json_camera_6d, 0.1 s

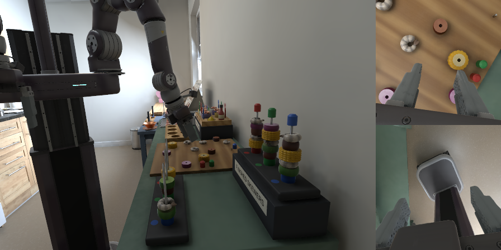R -419 0 463, 4 97 23, -94 12 -32, 94. L 7 41 760, 39 84 37, 42 20 -88, 49. Base. Camera 317, -4 -97 -23
{"right": {"position": [-0.419, 0.000, 0.463], "rotation": [0.338, 0.200, -0.920, -0.940, 0.118, -0.320], "gripper": 0.094}, "left": {"position": [0.007, 0.041, 0.760], "rotation": [0.820, -0.500, 0.280, 0.423, 0.198, -0.884], "gripper": 0.049}, "base": [0.000, 0.000, 0.000]}

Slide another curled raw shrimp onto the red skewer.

{"right": {"position": [-0.419, 0.000, 0.463], "rotation": [0.338, 0.199, -0.920, -0.940, 0.117, -0.320], "gripper": 0.094}, "left": {"position": [0.019, 0.050, 0.811], "rotation": [0.811, -0.508, 0.289, 0.436, 0.196, -0.878], "gripper": 0.049}, "base": [0.000, 0.000, 0.000]}
